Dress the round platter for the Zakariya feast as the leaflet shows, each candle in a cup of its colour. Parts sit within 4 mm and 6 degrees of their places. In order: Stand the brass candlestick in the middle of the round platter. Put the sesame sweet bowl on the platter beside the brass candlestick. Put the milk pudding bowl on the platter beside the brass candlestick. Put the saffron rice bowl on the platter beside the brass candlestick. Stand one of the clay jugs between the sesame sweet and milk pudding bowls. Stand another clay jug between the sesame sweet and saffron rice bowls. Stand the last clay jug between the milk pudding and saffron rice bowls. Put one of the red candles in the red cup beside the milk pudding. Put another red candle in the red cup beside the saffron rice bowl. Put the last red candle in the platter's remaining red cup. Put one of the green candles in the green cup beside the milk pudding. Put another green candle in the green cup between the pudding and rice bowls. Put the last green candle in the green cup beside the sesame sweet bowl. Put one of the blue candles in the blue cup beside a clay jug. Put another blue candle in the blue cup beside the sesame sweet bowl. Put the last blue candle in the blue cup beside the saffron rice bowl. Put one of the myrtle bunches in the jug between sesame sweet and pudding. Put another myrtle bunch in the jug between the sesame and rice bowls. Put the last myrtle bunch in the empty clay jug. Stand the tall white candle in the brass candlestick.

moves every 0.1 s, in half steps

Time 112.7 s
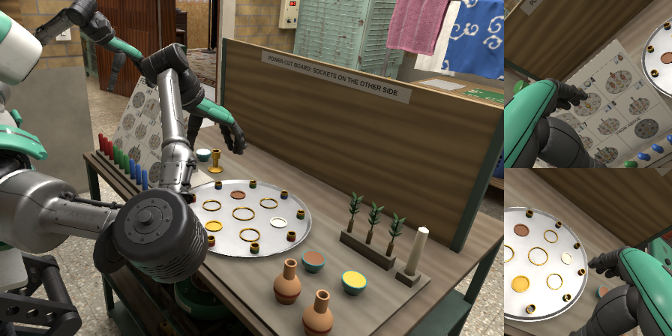C527 R484584435500600500579500561096t515488623i521606624m504606625r487607622l472604602e476572341 L421573512499600500421499439096t515512623i521394624m504394625r487393622l472396602e329563526

R496500497 L496500497
hold
Li501500500r500511501l500502501
Li502500500m501500500r500542494l502524507
Lm502500500r502564467l506554496
Li502500500r503552448l507562468
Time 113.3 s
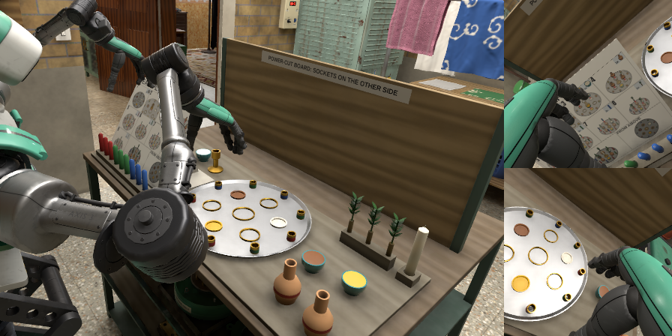C527 R484584435500600500579500561096t515488623i521606624m504606625r487607622l472604602e476572342 L420573512499600500421499439096t515512623i523395624m505394625r488436615l474421609e329563526

Lr502525453l504539454
Lr501504475
Ll500499483
Lr500499497
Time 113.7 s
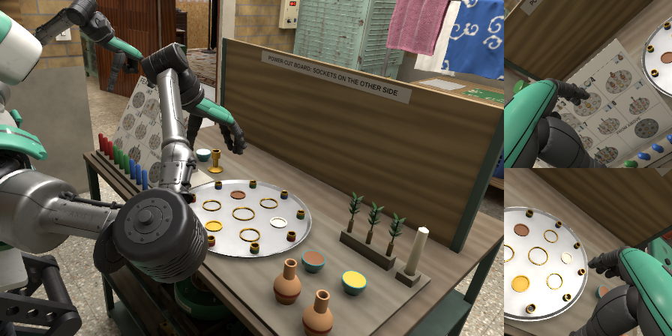C527 R484584435500600500579500561096t515488623i521606624m504606625r487607622l472604602e476572342 L420573512499600500421499439096t515512623i524395624m506394625r490460568l478461563e329563526

Ll501500497
Ri501500500r500489501l500498501
Ri502500500m501500500r500458494l502476507
Rm502500500r502436467l506446496
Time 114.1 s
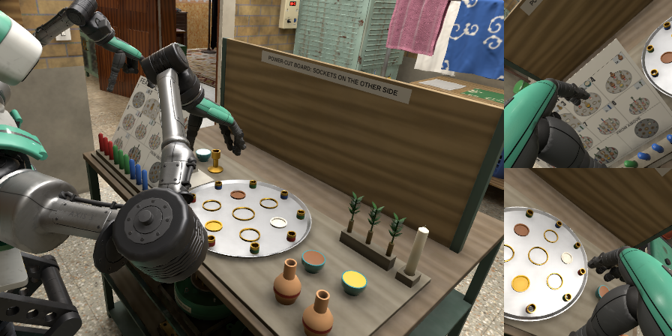C527 R484584435500600500579500561096t515488623i522605624m504606625r487591622l472598605e476572342 L420573512499600500421499439096t515512623i524395624m506394625r490460566l479461560e329563526

Ri502500500m502500500r503448447l507438468
Rr502477454l504461454
Rr501497475l502488462
Rr500500493
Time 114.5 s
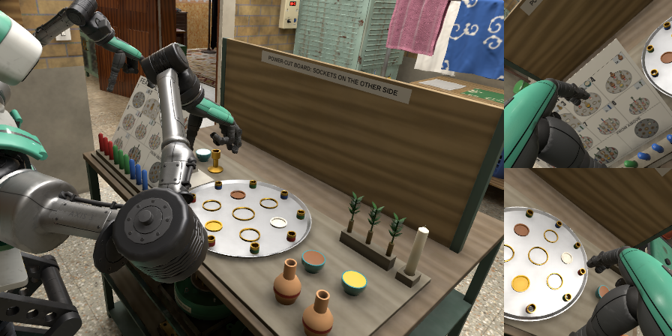C527 R484584435500600500579500561096t515488623i524605624m506606625r490541569l478539565e476572342 L420573512499600500421499439096t515512623i524395624m506394625r490460566l479461560e329563526

Rr500500498
R498508500r500500498l500500498e507516517 L500508498e524516504
R500524500e512536522 L500524500e540548515
R500542500e518560527 L502542500e550578519
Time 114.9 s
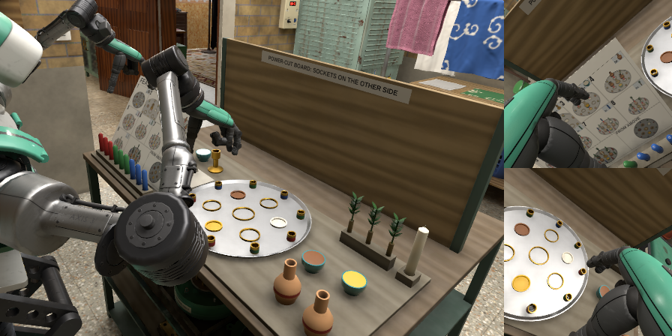C527 R484586435500600500579500561096t515488623i524605624m506606625r490540566l478539560e476575342 L421575511499600500421499439096t515512623i524395624m506394625r490460566l479461560e331567527

R502554502500500502500e520572528 L502554502498500502500e549590521
R500556502e520570526 L500556500e548588518
R498548498e518566525 L498550498e546582516
R495542495e518562525 L495542495e546578514
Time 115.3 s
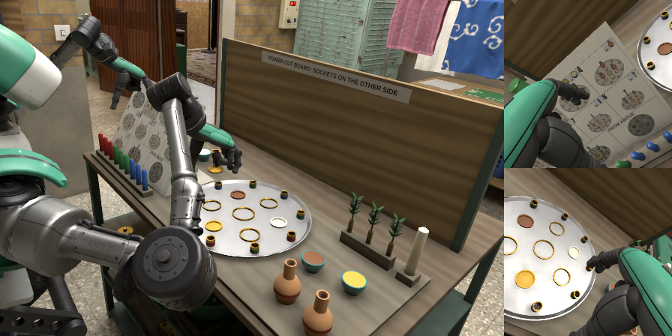C527 R485598436499600500579501561096t515488623i524605624m506606625r490540566l478539560e479589345 L421587512498600499421498439096t515512623i524395624m506394625r490460566l479461560e338585531

R495534495e518558525 L495534495e548574514
R494524497500500498500e521554532 L495524495e553568513
R494506497e515534529 L495508495502500498500e543544509
Re509514520
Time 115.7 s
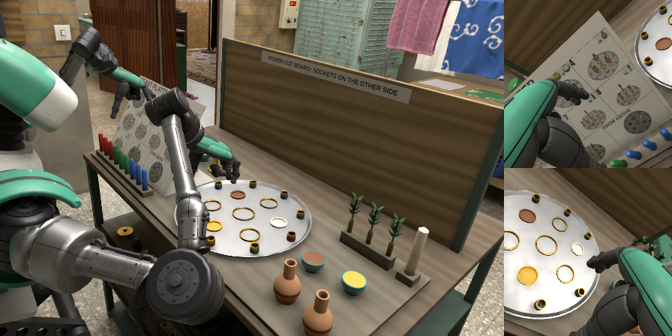C527 R484603435500600500580500561096t515488623i524605624m506606625r490540566l478539560e483599348 L421592512499600500421499439096t515512623i524395624m506394625r490460566l479461560e346598533

hold
hold
L496504497
L498504502t500499500m500501500
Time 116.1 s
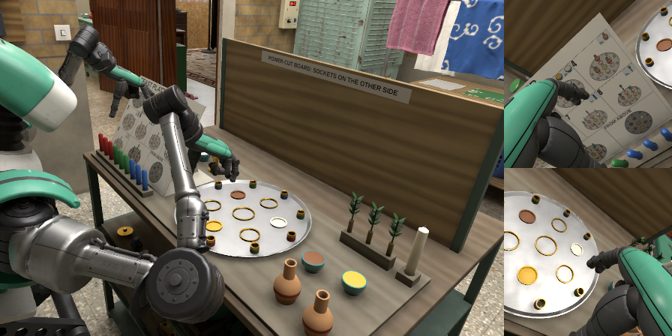C527 R484602435500600500580500561096t515488623i524605624m506606625r490540566l478539560e482599348 L420591511499600500421500439096t515512623i524395624m506394625r490460566l479461560e346597533

L486506512e482500499
L472508524500498500500t500498501i500506501m500503500e452496498
L452512543498496500500t500493501i500511501m500508500e418492490
L435514558498494500500t500488501i500514501m500512500e395500482
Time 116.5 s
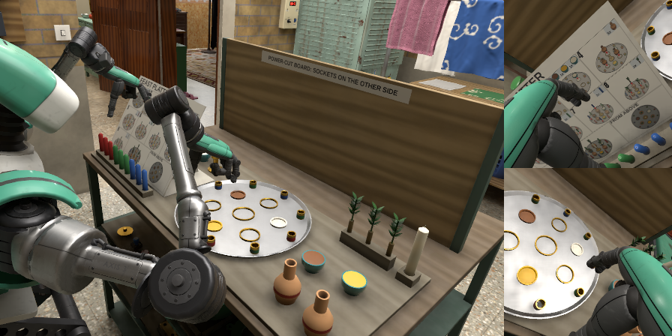C527 R484603435500600500580500561096t515488623i524605624m506606625r490540566l478539560e483599349 L415593517499600500422499438095t515509624i524401625m506397625r490460566l479461560e334596532

L426518569500492498500t500486501i500511500m500512500
L423522574500492500500t500490500i500504500m500510500
L420522576500490500500t500495500i500503500m500505500
L418520575500488500500t500496500i500502500
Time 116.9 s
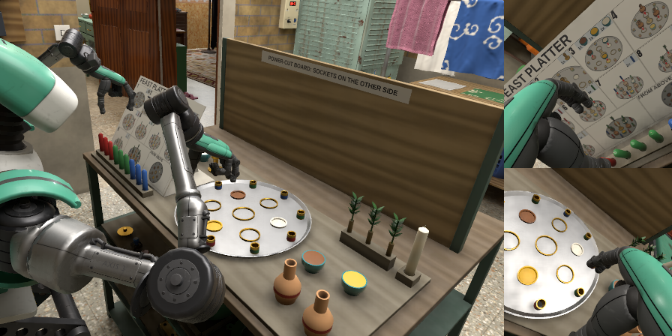C527 R484603435500600500580500561096t515488623i524605624m506606625r490540566l478539560e483599349 L400597533499600499426499433070t515495624i524410626m506411625r490460566l479461560e308595522

L416520575500488500500t500489500i500507500m500504500r500500498l500500498
L418520575500490500500t500498500i499500500m500501500r500501500l500500499
L423520570500492500500t500502500i500499500
L433520562500494500500r500500501
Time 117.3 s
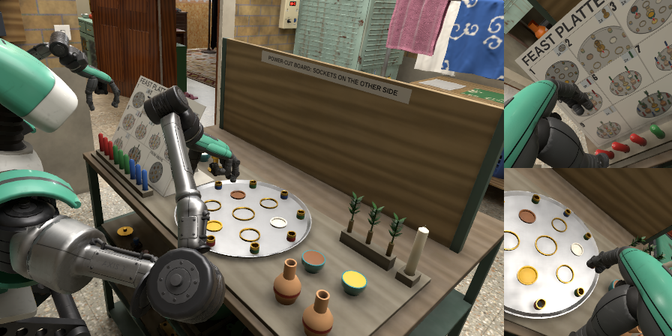C527 R484602435500600500580500561096t515488623i524605624m506606625r490540566l478539560e483599348 L383601549499600498431498428063t515491625i523413626m506412625r490460566l479461559e291590507

L450520546l500500501
L467518529502498500500
L484510511502498500500
L494504501
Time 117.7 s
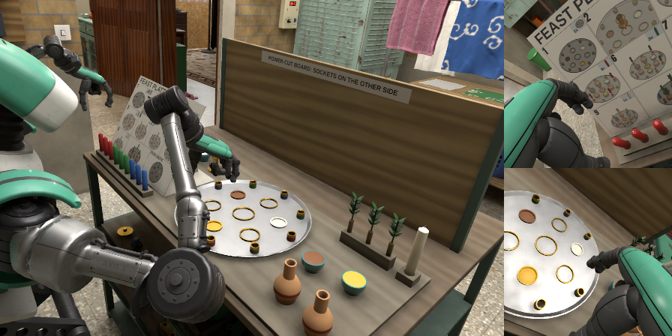C527 R484603435500600500580500561096t515488623i524605624m506606625r490540566l478539560e483599349 L376604557500600499432499426067t515494625i524412626m506412625r490460566l478461560e287589502

hold
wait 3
L496502497
L494502497
L494502497
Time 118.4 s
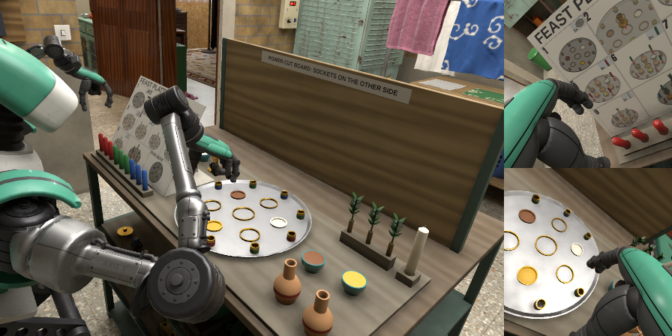C527 R484603435500600500580500561096t515488623i524605624m506606625r490540566l478539560e483599349 L376604556499600499433499426067t515494625i524412626m506412625r490460566l478461560e287589502

hold
hold
B502503501
B509513505
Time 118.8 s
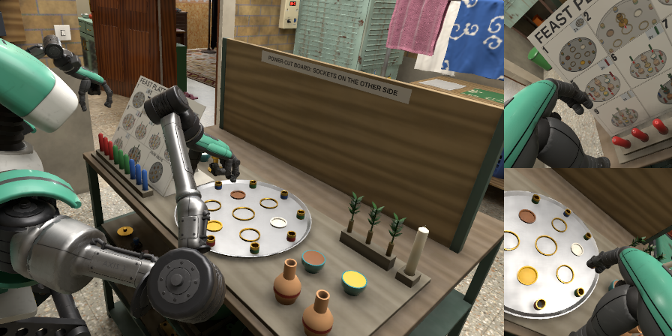C527 R484603435500600500580500561096t515488623i524605624m506606625r490540566l478539560e483599349 L376604556499600499433499426067t515494625i524412626m506412625r490460566l478461560e286589502

B518526510
B526537514
R496502513 B530542516
B530542516
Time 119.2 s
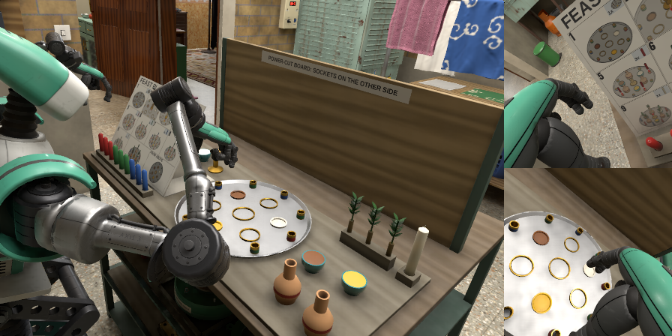C527 R482603458500600500577500564096t515488623i524605624m506606625r490540566l478539560e484599371 L369605575499600499436499424067t515494625i524412626m506412625r490460566l478461560e282589516

B526537514
B519526510
B509513505
hold
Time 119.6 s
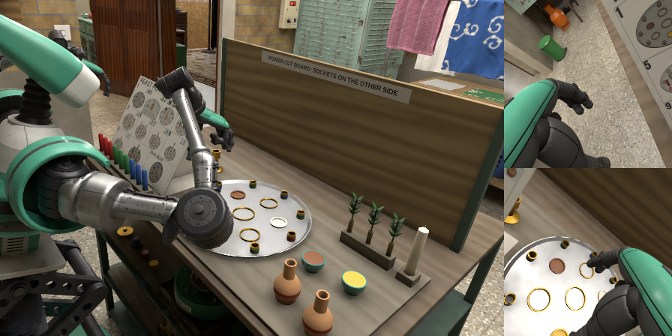C527 R479603477500600499575500566096t515488623i524605624m506606625r490540566l478539560e484599390 L363605591500600498438498422067t515494625i524412626m506412625r490460566l478461560e278589528

hold
hold
hold
hold
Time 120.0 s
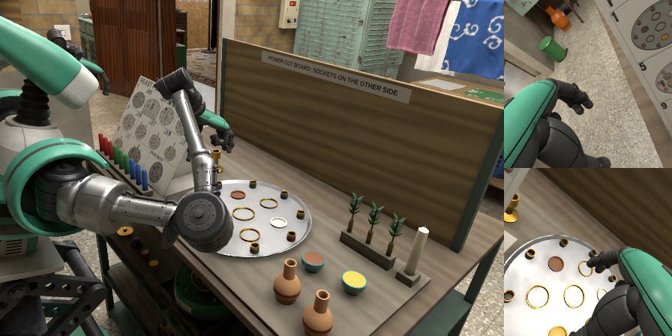C527 R480603475500600500575500566096t515488623i524605624m506606625r490540566l478539560e484599389 L363604588500600499438499422067t515494625i524412626m506412625r490460566l478461560e278589528

hold
hold
hold
hold
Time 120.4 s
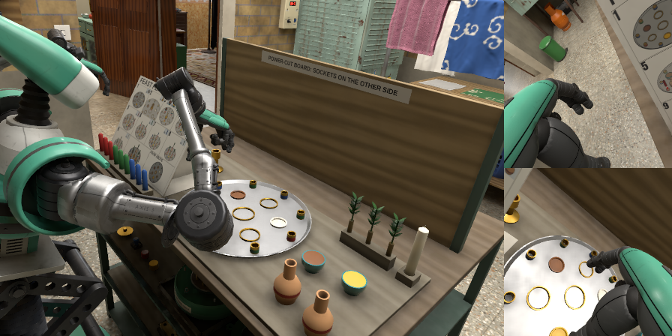C527 R480603475500600500575500566096t515488623i524605624m506606625r490540566l478539560e484599389 L363604589500600499438499422067t515494625i524412626m506412625r490460566l478461560e278589528

R498506514502498502500t500501500m500499500e504502515 L498504498
R499512530503496505500t500503501i500494501m500497500e505498521
R500516551505492507500t500508501i500489501m500492500e508502536
R499520567508490512500t500513501i500486501m500488500
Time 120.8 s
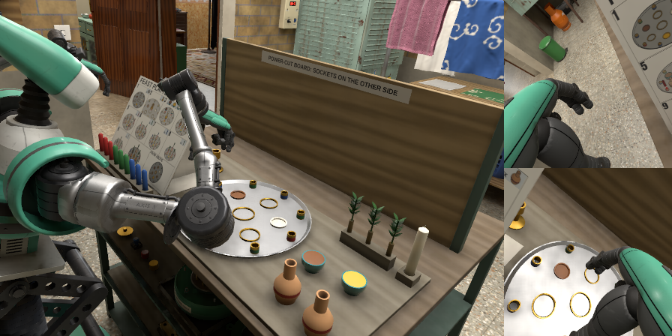C527 R480605482497600501573501568095t515491624i524599625m506603625r490540566l478539560e485598392 L363605589499600499438499422067t515494625i524412626m506412625r490460566l478461560e278589528

R500526581512486514500t500513500i500488500m500488500 L496500499
R501528589513482518500t500511500i500489500m500488500
R501528589515480521500t500512500i500489500m500488500
R500528585517480521500t500514500i500489500m500488500
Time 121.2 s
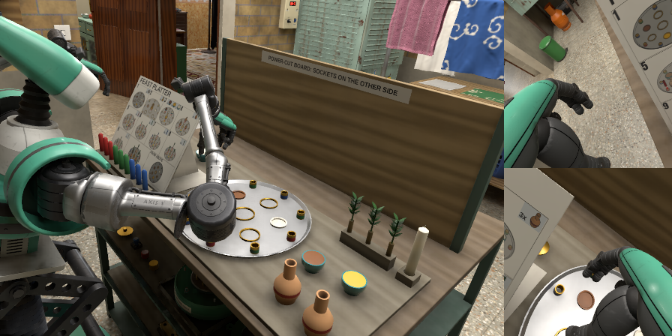C527 R480610501483598508563504577064t515506624i524584626m506587625r490540566l478539560e486603403 L363604589499600499438499422067t515494625i524412626m506412625r490460566l478461560e278589528

R501526579517478521500i500496500m500489500
R501526577516478523500t500504500i500495500m500495500
R503526580516478523500t500502500m500496500
R502528584519480521500t500502500i500496500l501500499
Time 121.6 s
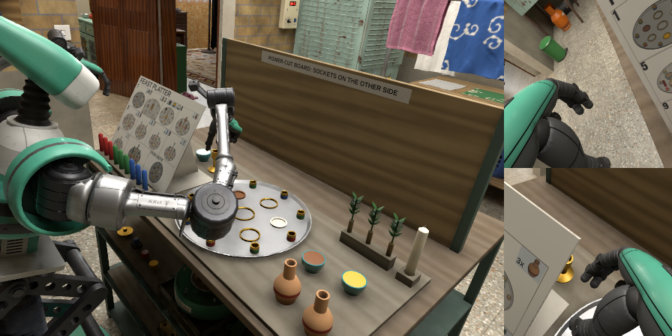C527 R480614517467593514551505586047t515516624i524578626m506578625r490540566l478539560e486609413 L363604589499600499438499422067t515494625i524412626m506412625r490460566l478461560e278589528

R501530587517480521500t501513498i499493499m500493498r500500498l501500498
R499534589515482519500t500501500i500499500m500499500r500500501l501500500
R498540581513486516500i500502500r500500501
R497544564510490512500r500500501l500500501
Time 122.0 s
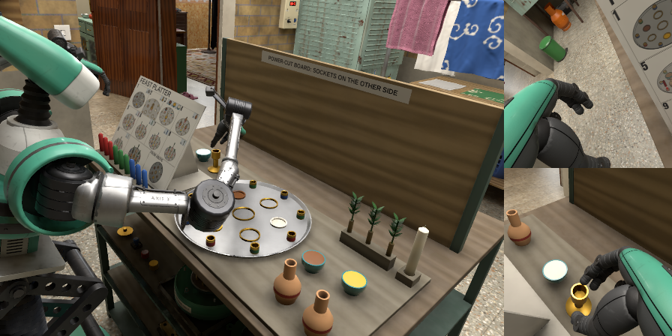C527 R480622538450585518536502593039t515520624i524574625m506575625r490540566l479539559e482614427 L363604589499600499438499422067t515494625i524412626m506412625r490460566l478461560e278589528

R500540538507492507500
R499530516505496505500
R497518504
hold
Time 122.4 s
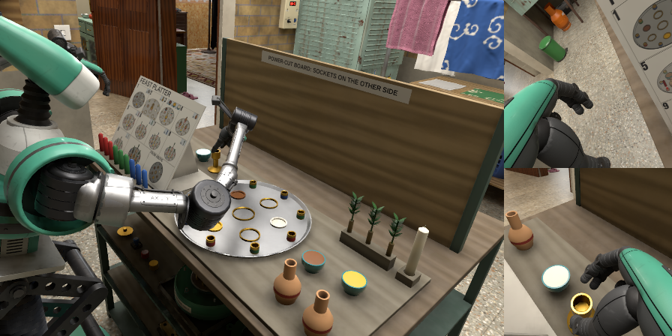C527 R480628544446582519533500594043t515518624i524576625m506576625r490540566l479539560e480617432 L363605589499600499438499422067t515494625i524412626m506412625r490460566l478461560e278589528

hold
hold
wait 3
R497500495
hold
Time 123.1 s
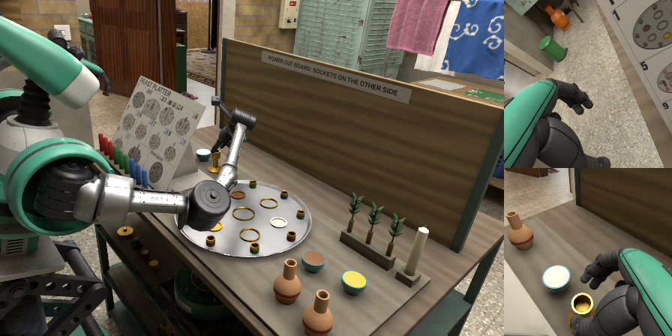C527 R480628544446582519533500594043t515518624i524576625m506576625r490540566l479539560e480617431 L363604589500600499438499422067t515494625i524412626m506412625r490460566l478461560e278589528

R497500495
hold
hold
R496512497500498500500
R494526499t500504500i500497500m500497500
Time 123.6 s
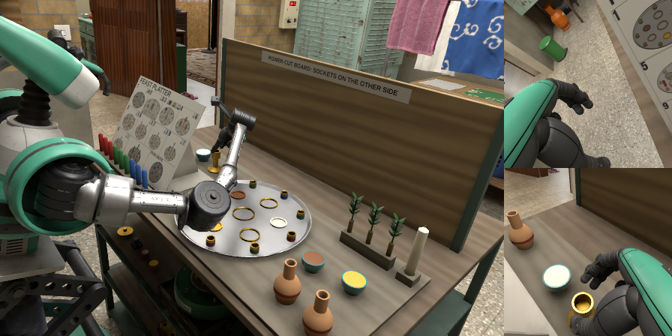C527 R480628544446582519533500594043t515518624i524576625m506576625r490540566l479539560e480618431 L363604589500600499438499422067t515494625i524412626m506412625r490460566l478461560e278589528

R494530499t500506500i500495500m500495500
R496524497i500495500
R498514498t500505500i500495500m500495500
Rt500504500i500495500m500495500
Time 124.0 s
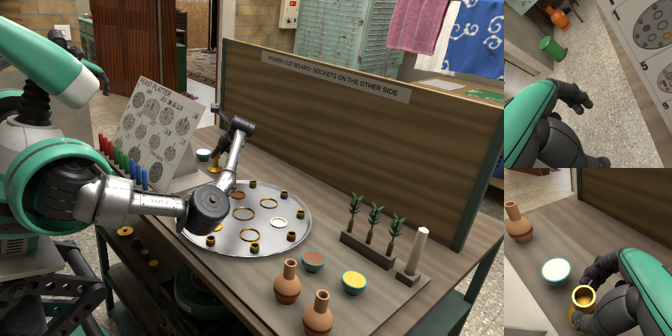C527 R479634544446582519532500595033t515523624i524571625m506571625r490540566l479539560e480620431 L363604589499600499438499422067t515494625i524412626m506412625r490460566l478461560e278589528

R496502497t500504500i500495500m500495500
Rt500504500i500495500m500495500
Rt500501500i500499500m500499500
Rt501514496i499493498m500494497r500500499l500500499
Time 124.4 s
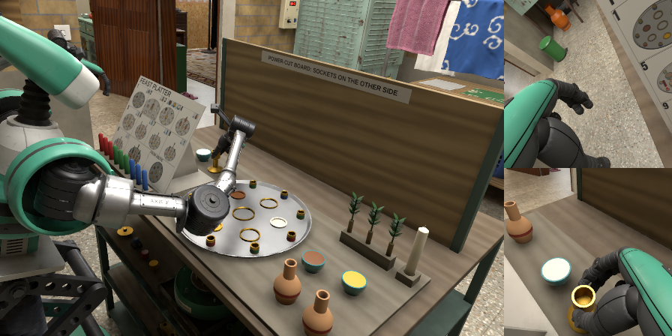C527 R479634544446582519532500595027t515525625i524567626m506567626r490540566l479539560e480620431 L363604589500600499438499422067t515494625i524412626m506412625r490460566l478461560e278589528

Rt503527490i498487495m500488494r500500497l500500497
Rt504536484i498482493m499483492l501500497
Rt504535485r500500497
Ri497482494r500500497l501501497
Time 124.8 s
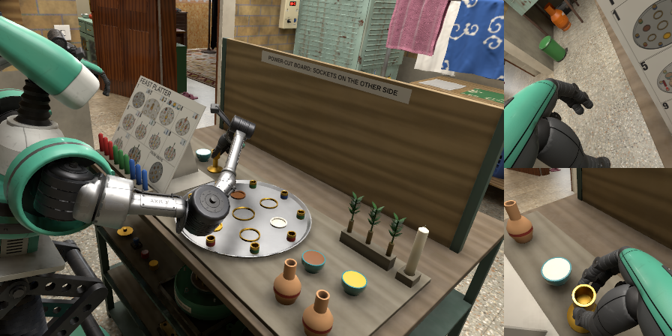C527 R479634544446582519532500595023t516528624i525566625m505566624r490540563l479539557e480620431 L363604589500600499438499422067t515494625i524412626m506412625r490460566l478461560e278589528

R499498496m500483493
R506492491r500500497
R515484484500504500500t503533486r500500497l500500498
R534478469500506500500
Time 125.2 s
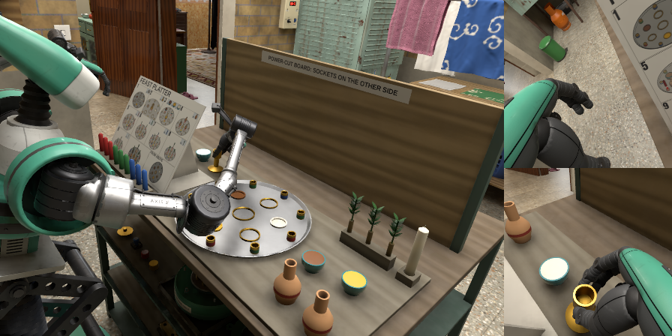C527 R481633543446582519533500594023t516529624i523566625m505566625r490540560l479540554e480620429 L363605589499600499438499422067t515494625i524412626m506412625r490460566l478461560e278589528

R548476453500508500500i498481494r500501497l500500498
R561476441500510500500
R562476435500512500500
R558478423498516498500t502533486r499501499l500501499
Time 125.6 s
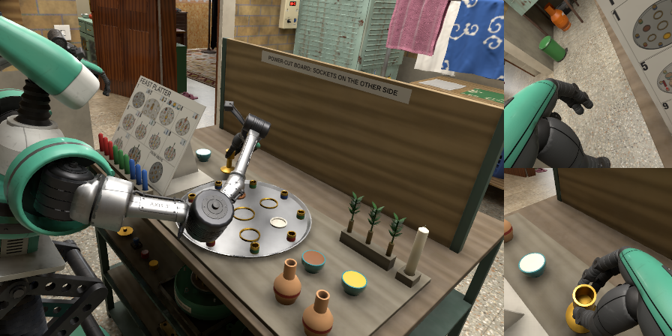C527 R494628532448582523540500592022t516528624i524566625m505566625r490541557l479540552e483618420 L363604589500600499438499422067t515494625i524412626m506412625r490460566l478461560e278589528

R548476411498518498500 L496502497
R537474401498520498500
R526474397498522498500r500502499l500501499
R516474395498522500500
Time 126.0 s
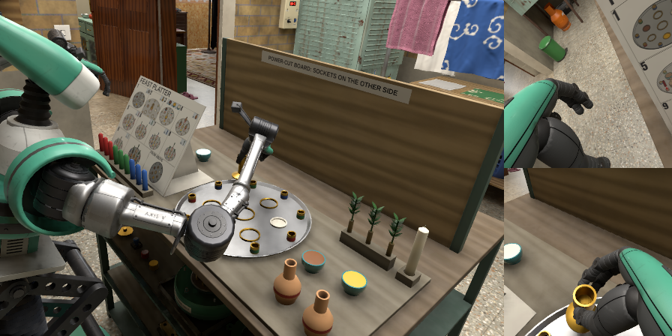C527 R502623515453583529552500585022t515528624i524566625m505566625r490541556l478541552e484616401 L363605589500600499438499422067t515494625i524412626m506412625r490460566l478461560e278589528

R510476394500522500500
R508482394500520498500
R505490397498518500500
R504502407498514500500
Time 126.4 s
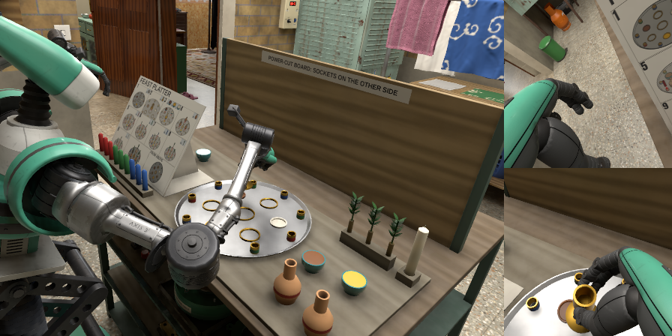C527 R505619493459584536565500576022t515528624i524566625m505566625r490543556l478542551e479611378 L363605589500600499438499422067t515494625i524412626m506412625r490460566l478461560e278589528

R503516419498510500500
R502534438500508500500
R501546456500508500500
R498546473
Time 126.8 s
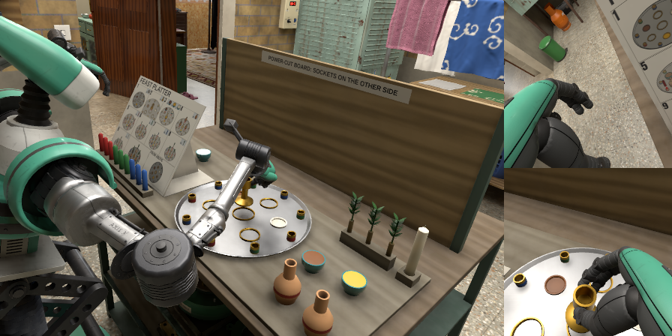C527 R506624478462584538571500570022t515529624i524566625m505566625r490543556l478542551e471604362 L363605589500600499438499422067t515494625i524412626m506412625r490460566l478461560e278589528

R498536488500502500500
R497520493
hold
hold
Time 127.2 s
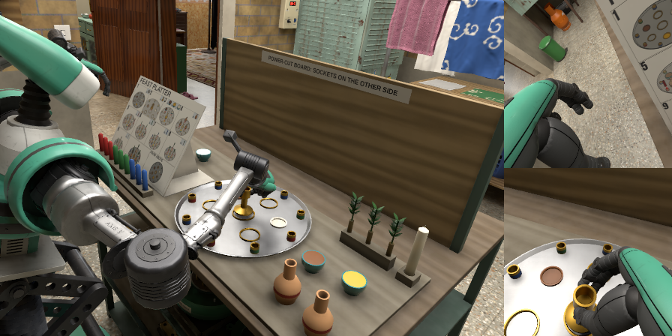C527 R506630476463584539572500569022t515529624i524566625m505566625r490543556l478542551e469602360 L363605589499600499438499422067t515494625i524412626m506412625r490460566l478461560e278589528

hold
R498504498499502496500
R498510498497502493500
R496514497499500496500
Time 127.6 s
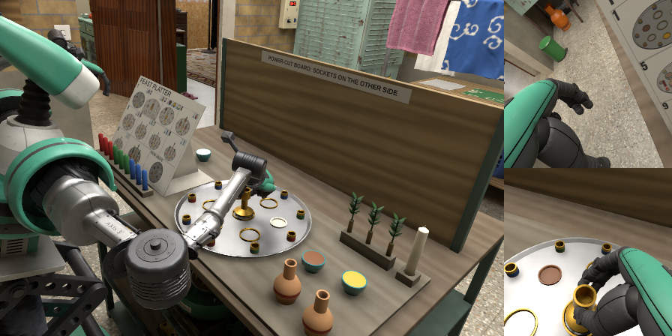C527 R506632476465586538573499569022t515529624i524566625m505566625r490543556l478542551e469602361 L363605589499600499438499422067t515494625i524412626m506412625r490460566l478461560e278589528

R497514495
R499510494
R499506496t502526491i497486495m500487495
Rt501509498i499495499m500495499
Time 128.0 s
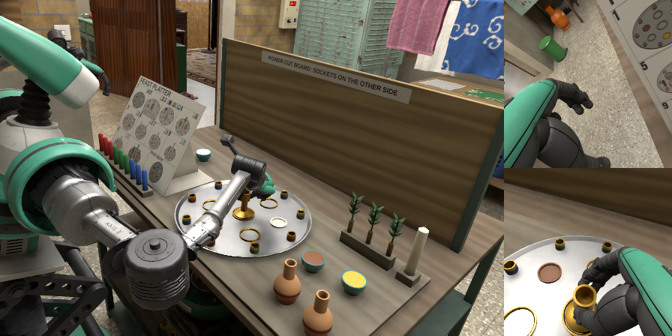C527 R506633476465586538572499569023t515528624i524566625m505566625r490543556l478542551e469602360 L363604589500600499438499422067t515494625i524412626m506412625r490460566l478461560e278589528

Rt500499500i500501500m500501500
Rt500499500i501501500
Rt500499500i500502500m500502500
Rt500499500i500502500m500503500
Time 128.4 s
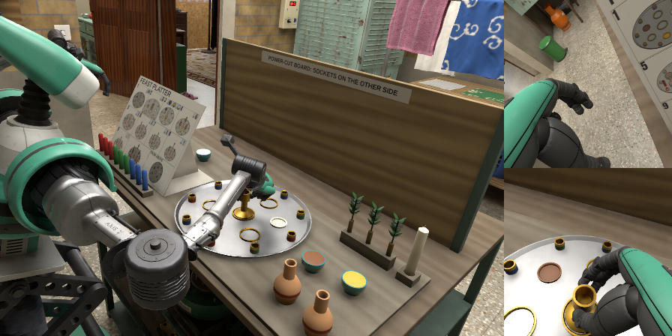C527 R506634476465586538573499569028t515525624i524568626m505568625r490543556l478542551e469602360 L363605589499600499438499422067t515494625i524412626m506412625r490460566l478461560e278589528

Rt500495500i500506500m500506500r500499501l500499501
Rt500491500i500507500m501508500r500499502
Rt500493500m501505500r500498506l501498505
Rt500497500i499503500r500499504l501499504
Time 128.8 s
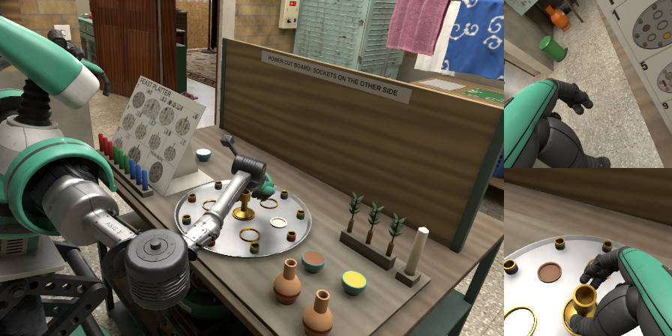C527 R506634476465586538573499569042t515518624i524575626m506575625r490541560l478540554e469602360 L363605589499600499438499422067t515494625i524412626m506412625r490460566l478461560e278589528

Rr500499507l501499506
hold
Rr500499504l500499504
Rr500500502l500500502
hold
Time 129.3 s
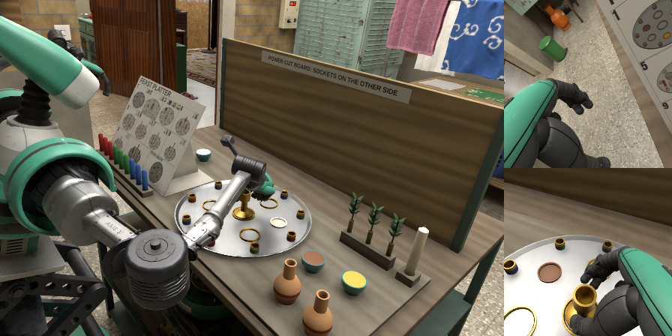C527 R506634476465586538573499569042t515518624i524575626m506575625r490540566l478539559e469602360 L363605589500600499438499422067t515494625i524412626m506412625r490460566l478461560e278589528

R499498496
R499484496500500498500
R499470496t500497500i500503500m500503500
R501466492498502498500t500492500i500508500m500509500
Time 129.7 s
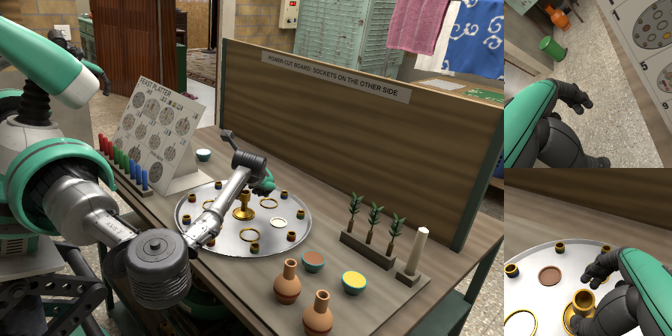C527 R506630476466586538572499569043t515518624i524576626m506576625r490541566l478539560e469602361 L363605589499600499438499422067t515494625i524412626m506412625r490460566l478461560e278589528

R507472485496504497500t500487500i500512500m500513500
R520488467493506495500t500490500
R535500447491508494500
R550508431487510492500
